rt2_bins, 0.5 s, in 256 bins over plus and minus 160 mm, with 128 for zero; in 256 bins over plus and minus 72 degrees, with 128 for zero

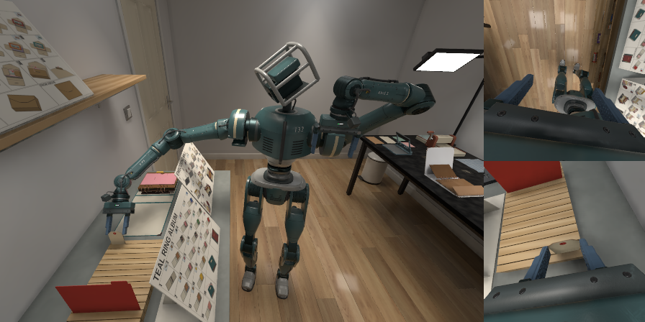R 494 -636 935, 69 17 -70, 25 -97 1, 55. L 312 163 1317, 0 0 -100, 0 -100 0, 110. Base. Camera 1017 -11 1649, -85 -16 -50, -20 98 2

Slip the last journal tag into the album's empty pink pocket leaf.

0 124 128 147 125 127 131 140 128 128 128 128 128 128 0 128 128 128
